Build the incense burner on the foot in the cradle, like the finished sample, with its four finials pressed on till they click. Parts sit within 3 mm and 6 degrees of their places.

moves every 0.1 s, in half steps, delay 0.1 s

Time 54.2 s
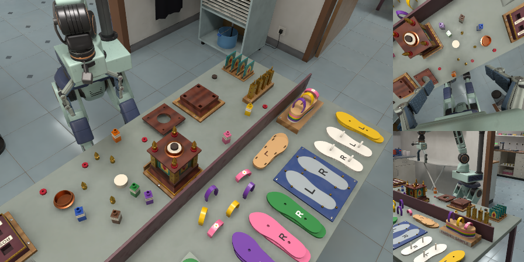C549 R432661413499600500417499444138e400567492

hold
B500501501
B500505504
B501511507
B501517510
B501521514
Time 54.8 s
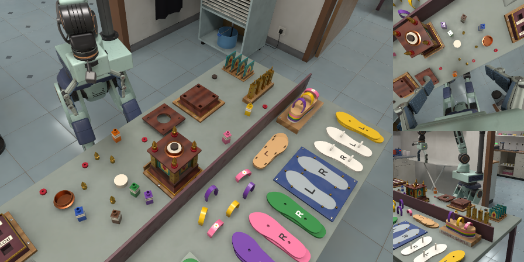C549 R436661416500600500418500443138e405567495

B501525517
B501529519
B501532521
B501535522
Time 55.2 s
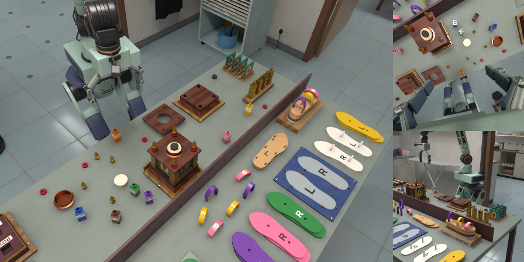C549 R451661424499600500421499439138e417567502

B502535523
B502536524
B501535524
B501534522
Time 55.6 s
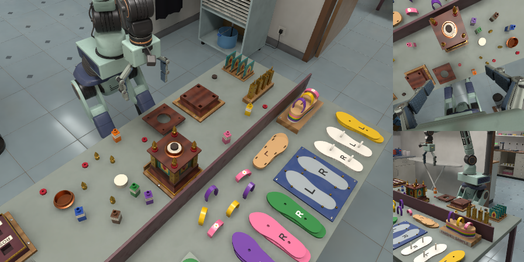C549 R472661438499600500426499433138e431567513

B501532521
B501529519
B501525517
B501522514
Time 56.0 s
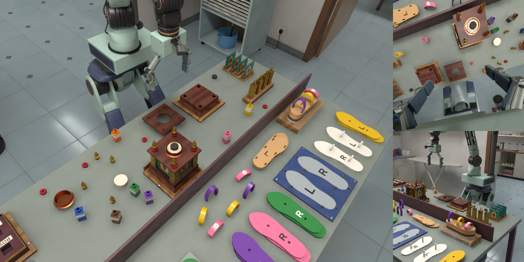C549 R489661450499600499430499429138e443567522

B501517511
B501512508
B500506504
hold
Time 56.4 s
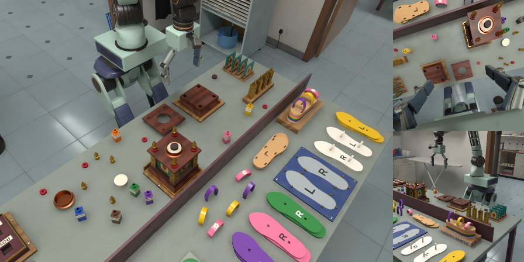C549 R497661457499600499432499426138e448567526

hold
hold
hold
hold
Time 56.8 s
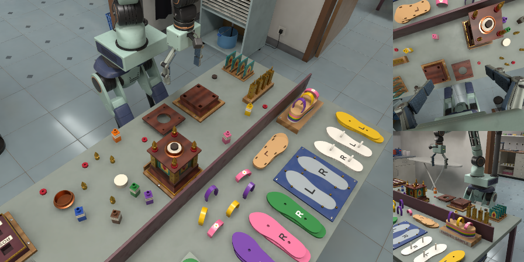C549 R496661457499600500432499426138e448567526

R514496510500500500460
R532494524500500500460
R555502541500500500460
R569514551500500500460
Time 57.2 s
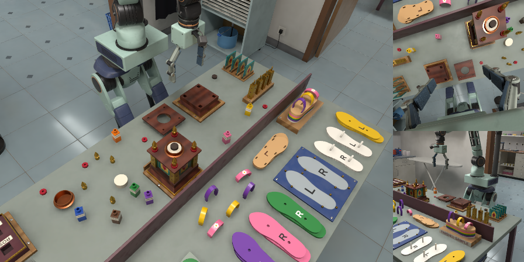C549 R503660462500600499432499427115e449567527

R575524556500500500460
R579530559502500499460
R579534559502500499460
R577536557502500499464
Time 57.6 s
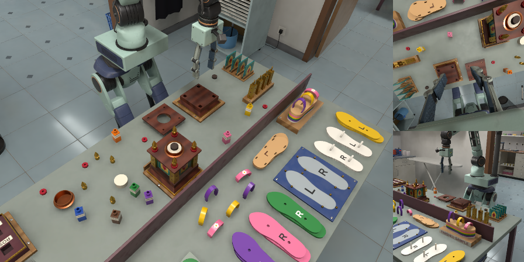C549 R520667474499600500432499427057e455569526

R575538556
R574538555
R575540556
R575540556
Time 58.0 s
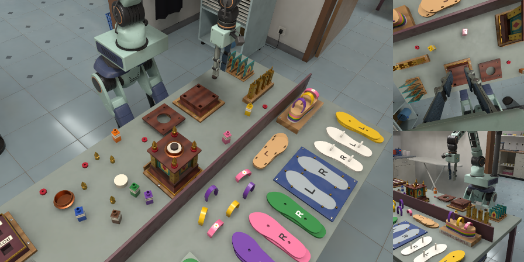C549 R536675487499600500432500427036e464572523

R576540555
R574540555
R574540555499498498500
R575540556
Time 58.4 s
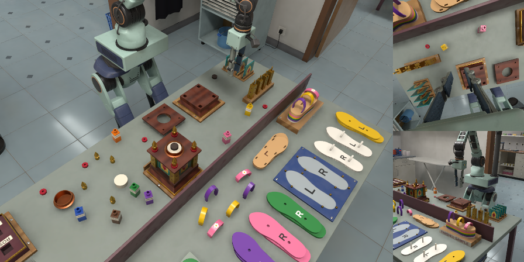C549 R553684499499600500433499426036e477578521

R576540558
R575540556
R574538555
R576536555
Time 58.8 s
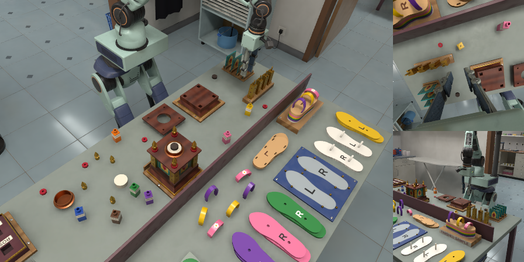C549 R570693511499600500433499426036e491587523

R574534555
R568530549e551548510
R550522537
R531516523
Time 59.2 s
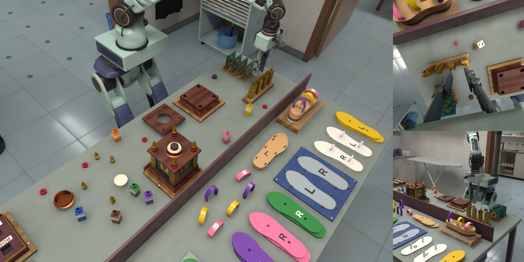C549 R584699522499600499433499426036e503598525

R515508512
hold
R502500499
hold
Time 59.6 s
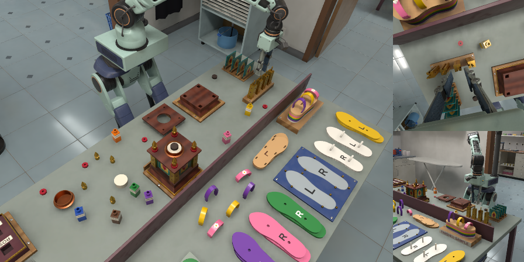C549 R586700523500600500433500426036e504599526

hold
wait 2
E491498
E468493
E438487
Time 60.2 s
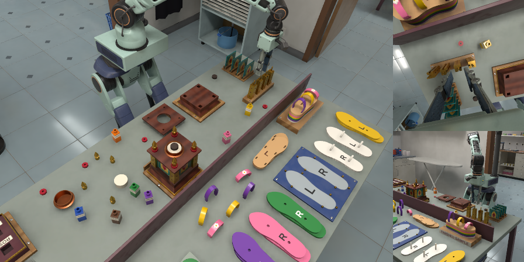C549 R586700523500600500433500426036e504599526

E416482
E413482
E432486
hold
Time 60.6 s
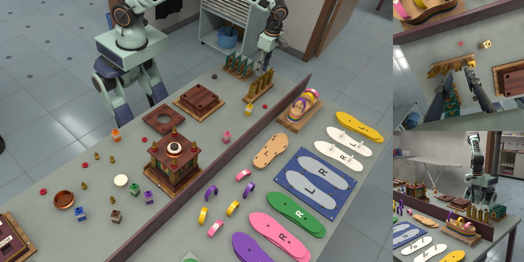C549 R586700523500600500433500426036e504599526

hold
hold
hold
hold
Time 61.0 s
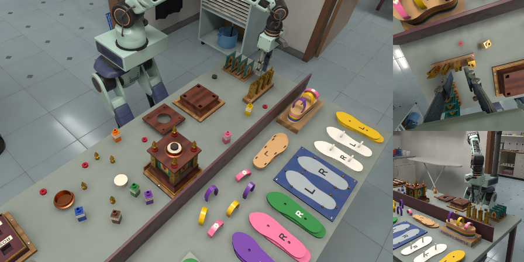C549 R586700523500600500433500426036e504599526

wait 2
R503518499
R505538499500502500500
R505554499
R503560499
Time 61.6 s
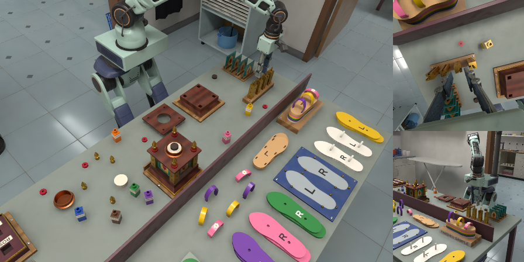C549 R587706523500600500432500426036e507603526

R500554500
R498540499
R498518499
hold
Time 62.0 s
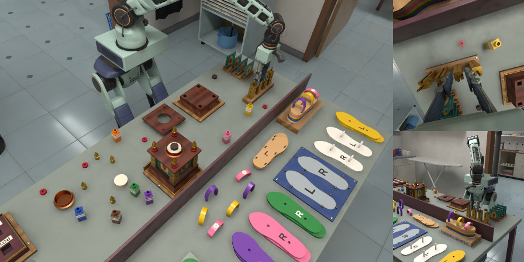C549 R587716523500600500432500426036e509606525

hold
R500500500500500500477
hold
hold
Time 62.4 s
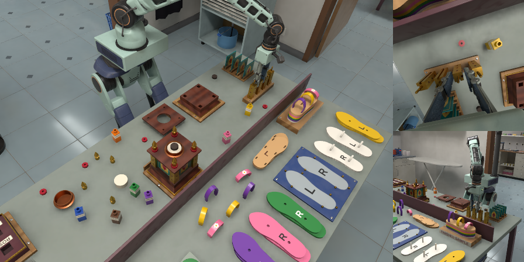C549 R587716523500600500432500426026e509606525

hold
hold
hold
hold
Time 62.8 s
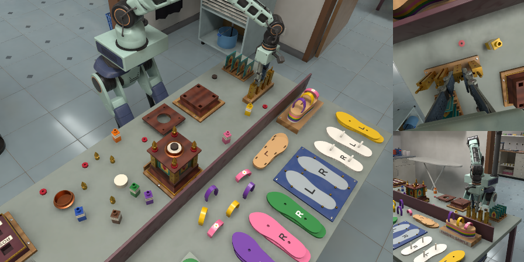C549 R587716523500600500432500426023e509606525

hold
R499482502
R499458502
R500430500
R500412500
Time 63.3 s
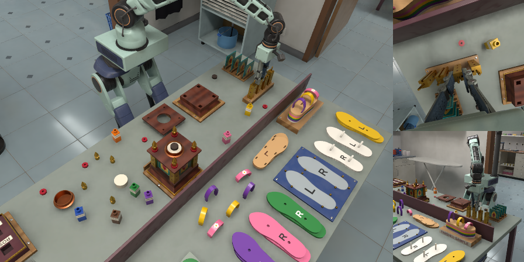C549 R587710523500600500432500426023e507602526

R497400498
R490394496
R479394492
R467400489
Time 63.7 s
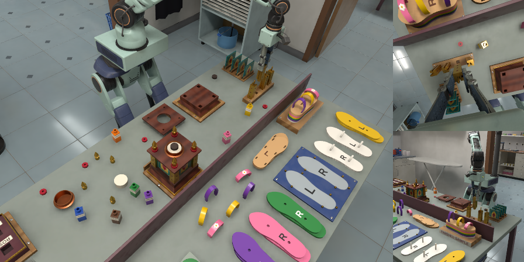C549 R586688523500600500432500427023e500593528

R445426483
R427460477
R413496473
R408524470
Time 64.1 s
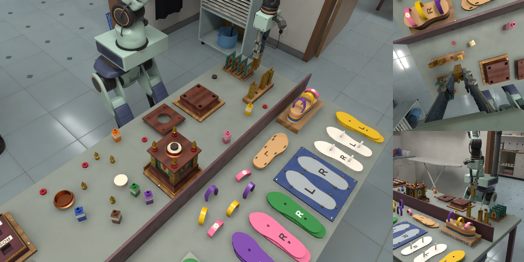C549 R572675518501600500432500427023e485581528

R408544470
R410554471
R414558471
R418558473e467486489
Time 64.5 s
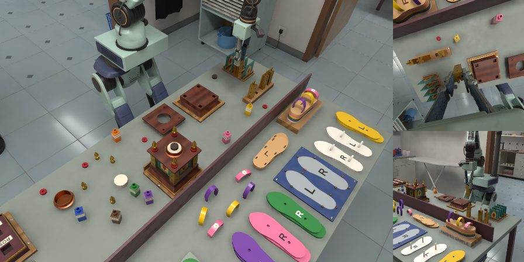C549 R552686512501600500432500427023e474575527

R420560474e470490488
R424558475
R445548483
R471534489499500502500
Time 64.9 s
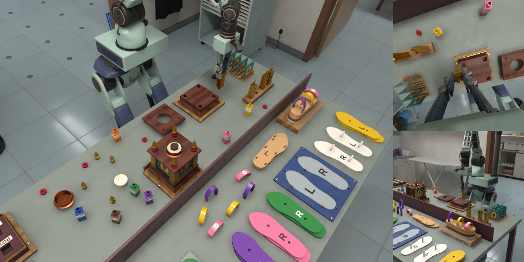C549 R535699506500600500432500426023e469573525

R489518495
hold
hold
hold
